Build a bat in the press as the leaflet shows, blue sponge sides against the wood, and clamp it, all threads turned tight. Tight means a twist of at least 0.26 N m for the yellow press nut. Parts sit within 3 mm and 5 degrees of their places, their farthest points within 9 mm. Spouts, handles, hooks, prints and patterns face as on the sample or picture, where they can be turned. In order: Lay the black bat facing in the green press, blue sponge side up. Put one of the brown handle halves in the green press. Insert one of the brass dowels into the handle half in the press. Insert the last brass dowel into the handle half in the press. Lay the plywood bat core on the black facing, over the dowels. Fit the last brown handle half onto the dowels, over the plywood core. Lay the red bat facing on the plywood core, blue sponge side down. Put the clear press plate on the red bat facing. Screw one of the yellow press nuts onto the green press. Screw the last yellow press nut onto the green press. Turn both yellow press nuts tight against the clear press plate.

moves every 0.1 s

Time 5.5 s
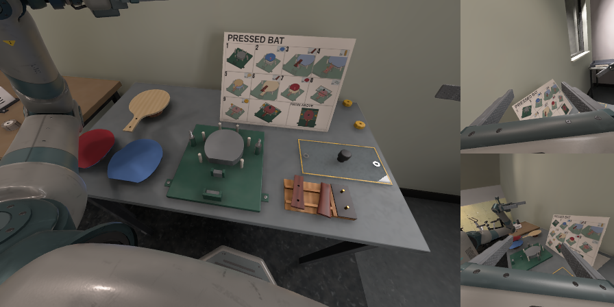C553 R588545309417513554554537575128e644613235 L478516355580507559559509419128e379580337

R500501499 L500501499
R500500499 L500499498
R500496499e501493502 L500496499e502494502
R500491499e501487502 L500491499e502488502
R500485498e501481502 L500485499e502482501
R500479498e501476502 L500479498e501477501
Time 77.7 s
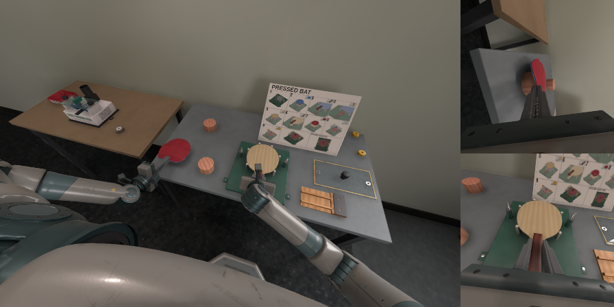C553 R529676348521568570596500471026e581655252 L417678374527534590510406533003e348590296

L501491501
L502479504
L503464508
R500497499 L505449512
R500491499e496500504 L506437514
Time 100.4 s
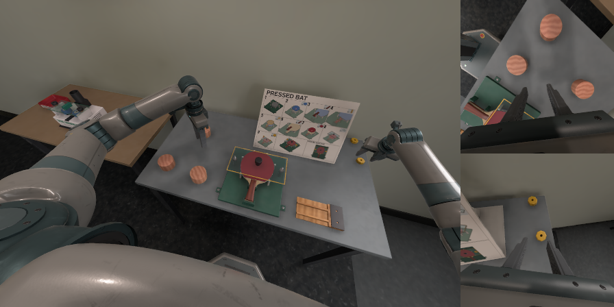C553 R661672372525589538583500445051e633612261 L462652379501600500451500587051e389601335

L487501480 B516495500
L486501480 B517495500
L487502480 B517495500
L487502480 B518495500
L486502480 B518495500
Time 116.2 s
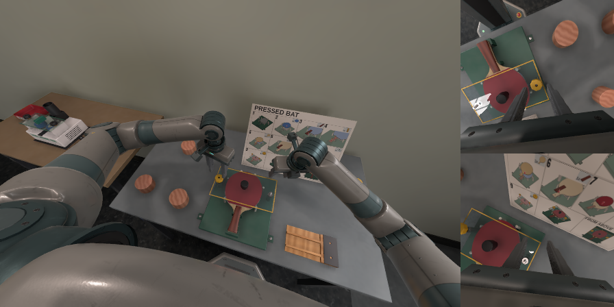C553 R549663340493596528600508500052e610631269 L483659341500600500411500545051e399605338

R577509496493517500500 L502501498500442499500e502499501
R577508495494517500500 L500501499500435500500e501499501
R578508495494517500500 L500501499500432500500e501498501
R578508495494517501500 L499501499500431500500
R577508496493517501500 L500501499500431500500e502506498
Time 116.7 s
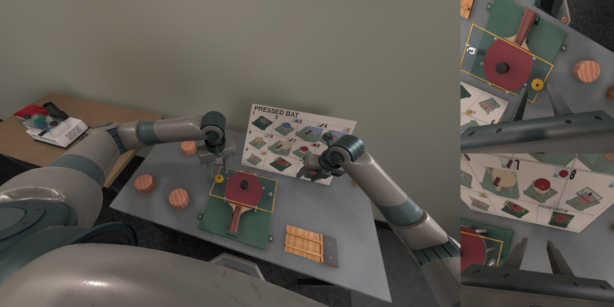C553 R580666339497598520597508477052e624627257 L483660341500600500408500460051e399605338

R577508496493516500500 L499501499500431500500
R576507496493516500500 L499501499500432500500
R577507496494517500500 L499500499500435500500
R577507497494517500500 L499501499500452500500
R576508498494517500500e514485494
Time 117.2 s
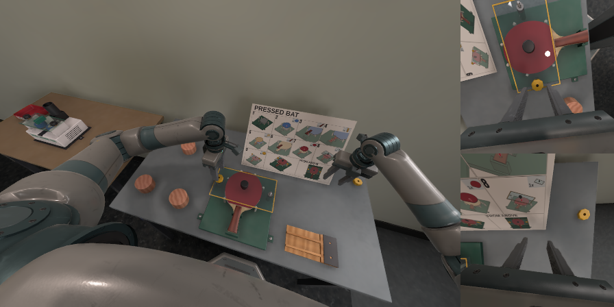C553 R610669338499599511589506455052e634620250 L483659341500600499468499405051e400611335

R576507502494516500500 L499501499501489500500
R575507505494516500500 L499501499
R574506511494515500500
R571507516495515500500
R562509519495512500500
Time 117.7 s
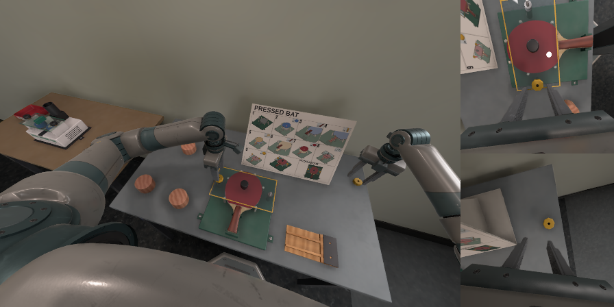C553 R639672341499600503577502437052e637613253 L483659341500600500473500404051e400612335

R550513519496510499500
R533515514
R519517509499504499500
hold
R502507501
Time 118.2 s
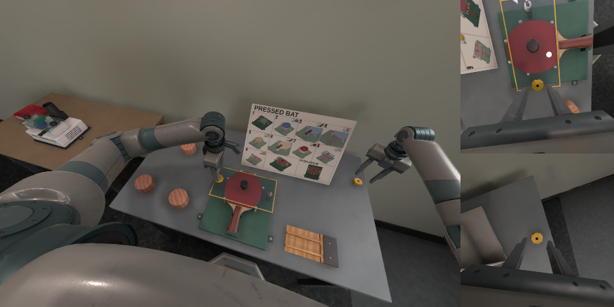C553 R651677345499600499572500431052e634610262 L483659341500600500473500404051e400612335

hold
hold
hold
hold
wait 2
R497500500
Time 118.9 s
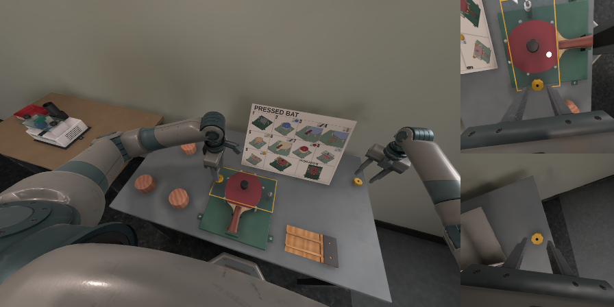C553 R651678346500600500572500431052e634611262 L483659341500600500473500404051e400612335

hold
hold
hold
hold
R499506499 L499507499500501500500
R499513499500501499500 L499514499500503500500
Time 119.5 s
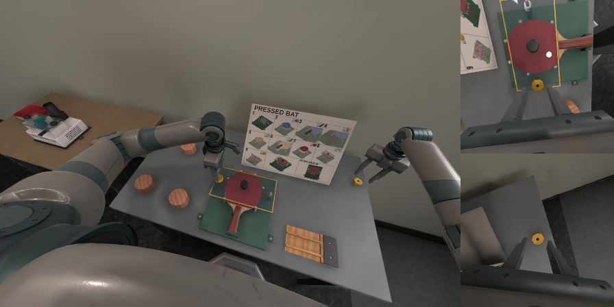C553 R651678346500600500572500431052e634611262 L483660341500600500473500404051e400612335

R499523499500502499500 L499525499500504500500
R499530499 L498531499500504500500
R500530499501502499500 L498531499
R500526499 L498526499
R499516499 L499517499
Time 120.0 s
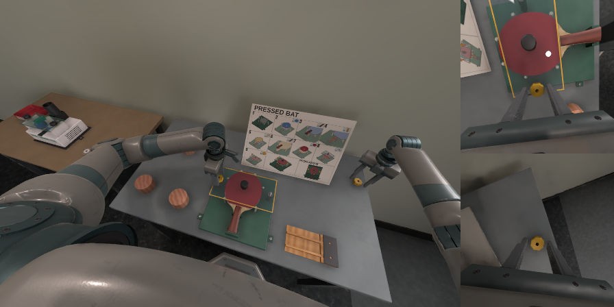C553 R651689346501600500570500429052e632614262 L483670341500600500469500405051e399616331

R499508500500500500500
hold
hold
hold
hold
R499500499500500500460 L499501499500500500460
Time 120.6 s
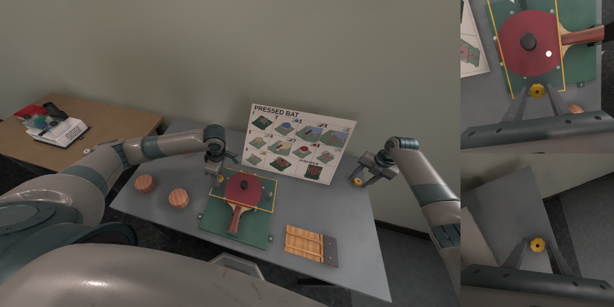C553 R651690346500600500571500429052e631615263 L483672341500600500469500405051e399617331

R499500499500500500460 L499501500500500500460
R499500499500500500460 L499501500500500500460
R499500499500500500490 L499501499500500500490
R499500499500500500490 L499501499500500500490
R499500499500500500490 L499501499500500500490
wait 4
R499493499
R499485499
R497468499
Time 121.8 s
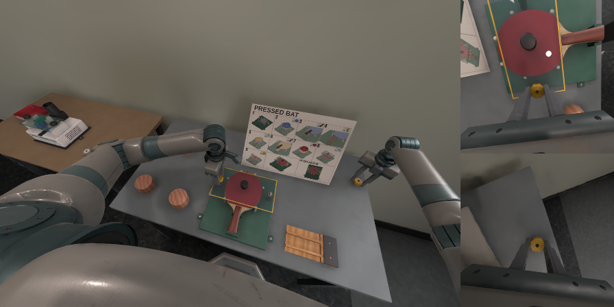C553 R651689346500600500571500429035e631614263 L483672341500600500469500405035e399617331

R494455498501498500500
R486446496500494500500
R478445493500490500500
R466453490499486500500
R457464487499482500500
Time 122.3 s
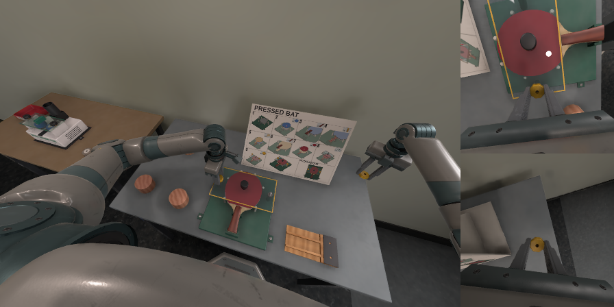C553 R645670344501600501576500435035e637610259 L483672341500600500469500405035e399617331

R448478485499478500500
R443489483499475501500e506497492
R440497482499474501500e505497494 Le500496503
R439500483500473501500e507491497
R439502483500473501500e503494500
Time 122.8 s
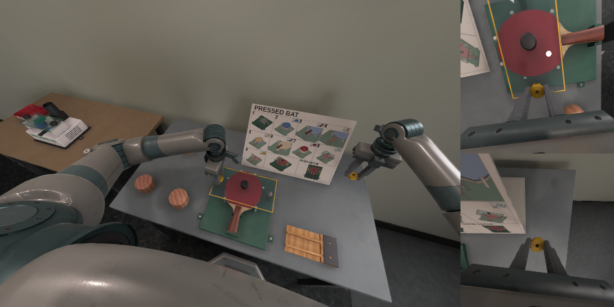C553 R624664339501600501593499463035e639609255 L483672341500600500469500405035e399617331

R439502482499473501500e500498503
R439502482499473501500e499496507
R438502482499473501500e498495511
R439502483499473500500e496496513
R439502483500473501500e495494516
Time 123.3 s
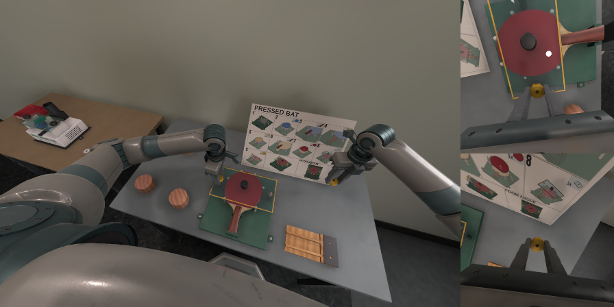C553 R601664332501600500600499499035e639607257 L483672341500600500469500405035e399616331

R440502483500474501500e494494518
R440501483500474501500e491496521
R440501482499474500500e489495525
R440501482499473500500e487494529
R440501482499473500500e485493531
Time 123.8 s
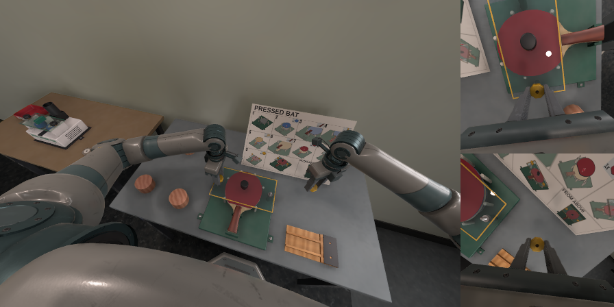C553 R578665326501600501594499534035e636606265 L483672341500600500469500405035e399616331

R441501483499474501500e484489534
R445501484500476501500e482491532
R451501485500479500500
R462501488500483500500
R473501491500488500500
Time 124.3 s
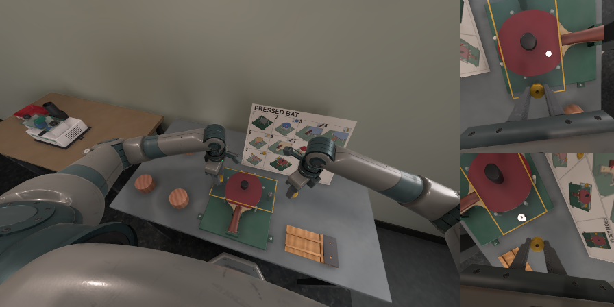C553 R557665320501600500578499562035e629604276 L483672341500600500469500405035e399616331

R485501495
hold
hold
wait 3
R500500499500499500500
R500501500
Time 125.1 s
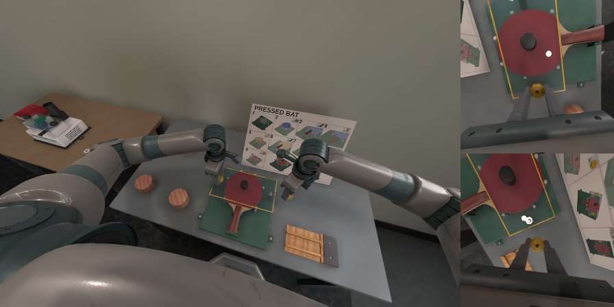C553 R553665319501600500575499566035e627605278 L483672341500600500469500405035e399616331

hold
hold
hold
R492501501
R484501504e490494516
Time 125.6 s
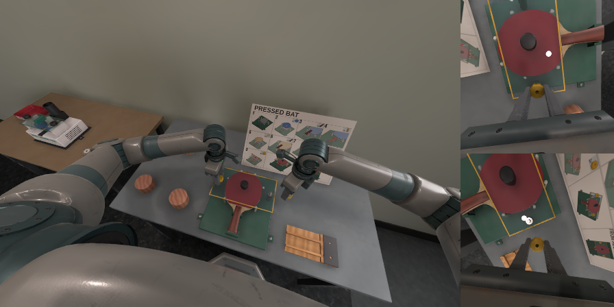C553 R552666320500600500574499567035e627605278 L483672341500600500469500405035e399616331

R470503508e480491528
R461504511
R461506511
R469507508
R481506505500501501500
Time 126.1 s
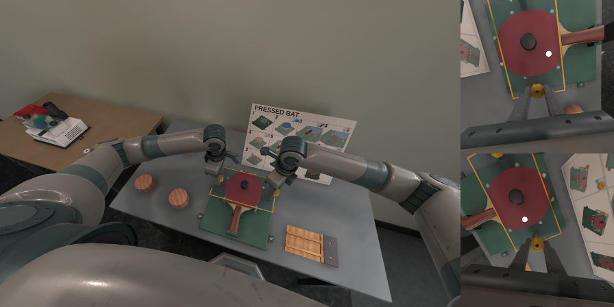C553 R540667323501600500574499567035e617604288 L483672341500600500469500405035e400616331

hold
hold
R499501499500500500500
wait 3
R500502500
R500503500
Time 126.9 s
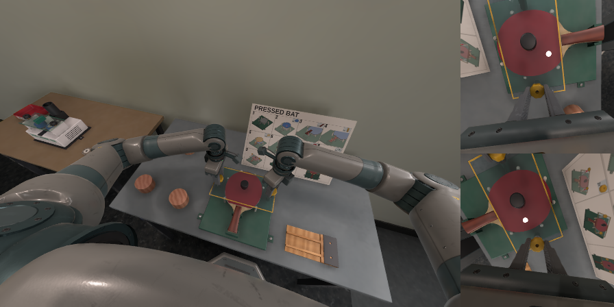C553 R539668324500600500575500567035e616605289 L483672341500600500469500405035e399616331

R499505499
R499507499
R499509499
R500510499
R500510499
